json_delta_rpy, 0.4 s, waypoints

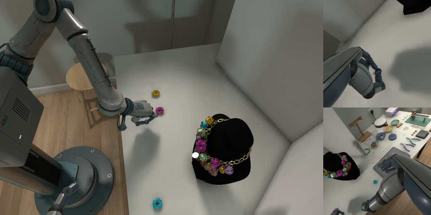R 470 -312 351, 37 69 -62, 61 -68 -40, 93, tips 15 -10 122, 21 103 119, 4 105 123, -13 105 119, -28 101 98. L 549 58 23, 2 1 -100, -94 -33 -3, 0, tips 18 -33 104, 18 -62 105, 7 -32 73, -8 -29 67, -17 -31 58. Camera 594 -355 764, 3 55 -84, 100 -4 1

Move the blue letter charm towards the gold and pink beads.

{"right": {"position": {"x": 0.2, "y": 0.5, "z": 0.3}, "rotation": {"roll": -0.1, "pitch": 0.0, "yaw": 0.0}}, "left": {"position": {"x": -21.8, "y": 80.9, "z": -5.0}, "rotation": {"roll": 0.2, "pitch": 0.2, "yaw": 0.3}, "thumb": {"thumb_x": 0.2, "thumb_y": -3.6, "thumb_z": -2.1}, "index": {"index_x": 0.3, "index_y": 4.0, "index_z": -2.2}, "middle": {"middle_x": -0.1, "middle_y": 0.0, "middle_z": 0.6}, "ring": {"ring_x": -0.2, "ring_y": -0.1, "ring_z": -1.8}, "little": {"little_x": 0.5, "little_y": -0.1, "little_z": 0.9}}}
